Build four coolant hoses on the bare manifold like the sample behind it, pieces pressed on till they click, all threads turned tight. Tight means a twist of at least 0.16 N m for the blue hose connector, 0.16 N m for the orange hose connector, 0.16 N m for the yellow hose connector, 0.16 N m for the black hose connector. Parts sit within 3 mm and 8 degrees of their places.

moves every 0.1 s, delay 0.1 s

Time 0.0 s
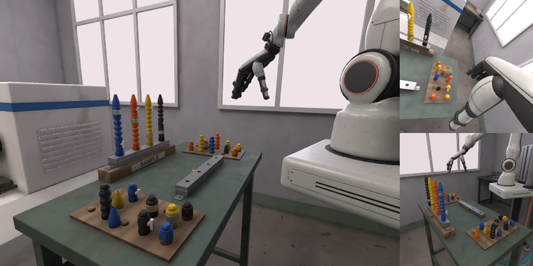C512 R554504472500600501434500575136t521485675i530648677m506649678r482650673l460647646e602405356

hold
Ri499500500m500498500
Ri497500500m500473498r500485502l500497502
Ri494500500m501437479r501441491l502469509
Ri493500499m502422446r502416458l509424494
Rm503444439r503428424l511413455
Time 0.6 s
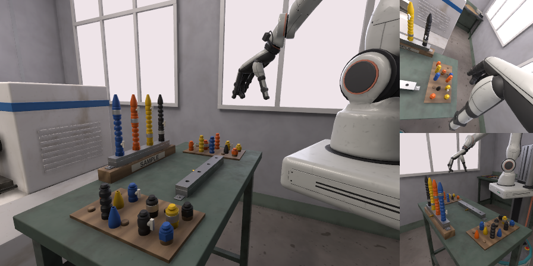C512 R554504472500600501434500575119t521485675i525648677m506601667r483609671l461627653e602405356

Rm502476456r501467433l506445432
Rr501494464l502484451
R500500500m500498491r501500491l501501481
Rm500500493r501500497l501502495
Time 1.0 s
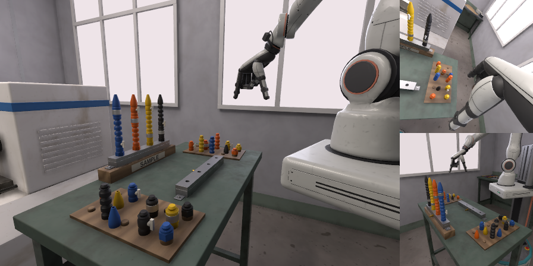C512 R554504472500600501434500575097t521484675i522643678m509562612r485557596l469555590e602405356

R500499500l500501495
Rl500501496
Re500505498
Rl501500499e501508497
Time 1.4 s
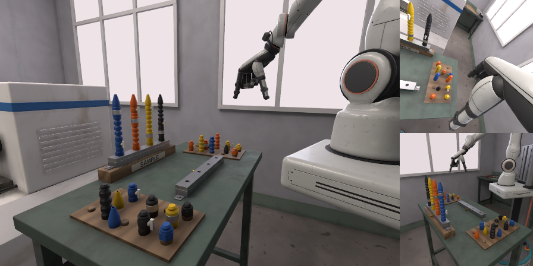C512 R554504472500600501434500575097t521484675i522643678m509562606r486557594l469556586e602405356

Re501510496
Re501511496
Re501513496
R501499500e501514496
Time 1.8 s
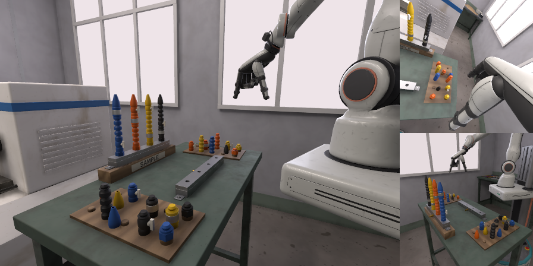C512 R554504472500600501434500575097t521484675i522643678m509562605r486557593l470556585e603409354

Re501516495
Re501518495
Re501520496
Re501520496
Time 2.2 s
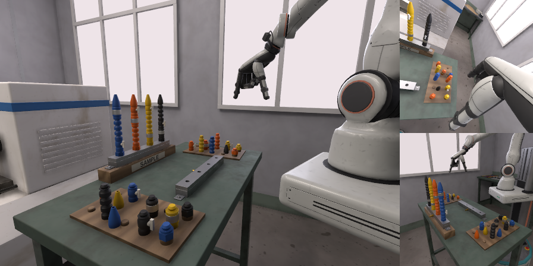C512 R554504472500600501434500575097t521484675i522643678m509562605r486557593l470556585e603416352

Re501520496
Re501521497
Re501522497
Re501522498
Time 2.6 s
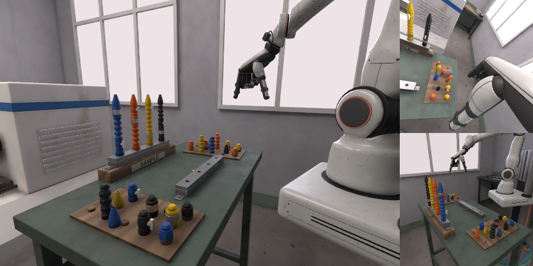C512 R554504472500600501434500575097t521484675i522643678m509562605r486557593l470556585e603425351

Re500521498
Re500520499
Re500520499
Re500520500
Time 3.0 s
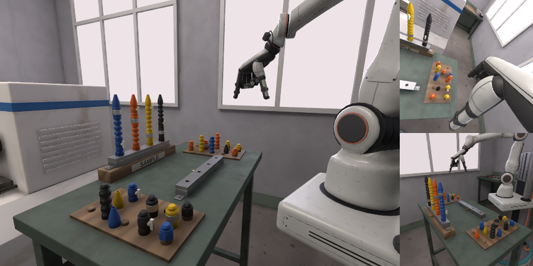C512 R554504472500600501434500575097t521484675i522643678m509562605r486557593l470556585e604434350

Re500520500
Re500520501
Re500520501
Re500520501
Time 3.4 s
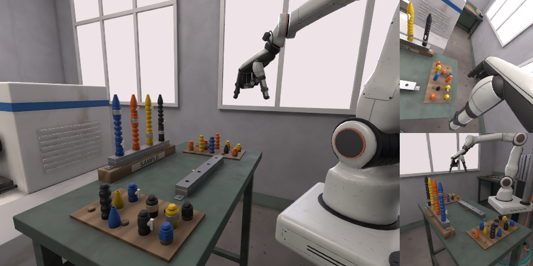C512 R554504472500600501434500575097t521484675i522643678m509562605r486557593l470556585e604443350

Re500520502
Re500521502
Re500518502
R500500500e500513502
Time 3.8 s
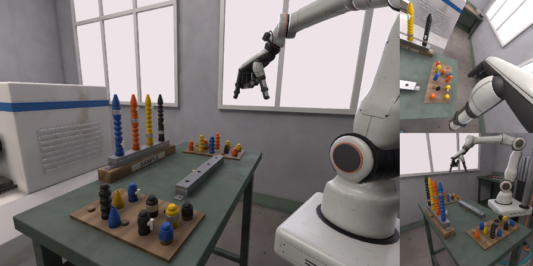C512 R554504472500600501434500575097t521484675i522643678m509562605r486557593l470556585e603452350

Re500510502
hold
Re500506501
hold
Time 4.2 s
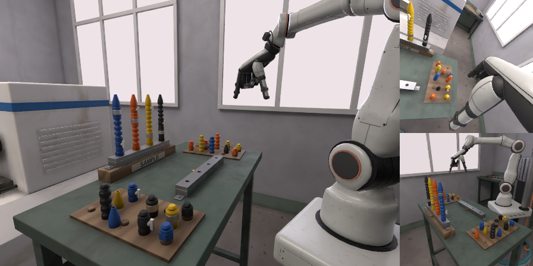C512 R554504472500600501434500575097t521484675i522643678m509562605r486557593l470556585e603456351

hold
hold
hold
R494509497500493500500t500501500i499501500
R488517494500486500500t500506501i499495500
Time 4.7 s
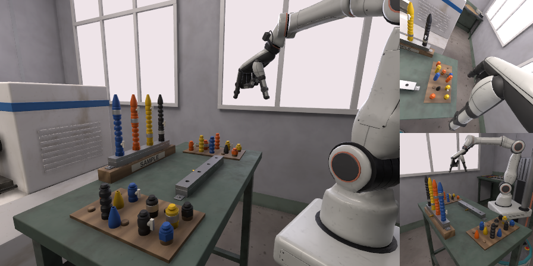C512 R554504472500600501434500575097t521484675i522643678m509562605r486557593l470556585e603457351

R487523493500483500500t500512501i500490500
R488523493500483500500t500515501i500488500
R489524494500483501500t500513501i500489500
R489526495499482501500t500513500i500488500
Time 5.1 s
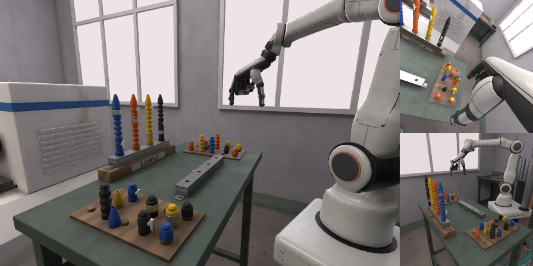C512 R549511469501600501420500560084t522493676i521635678m509562605r486557593l470556585e603457354

R491526495499482501500t500512500i500488500
R491525495500482501500t500511500i500489500
R491525495500483500500t500511500i500488500
R491526495499483500500t500510500i500488500
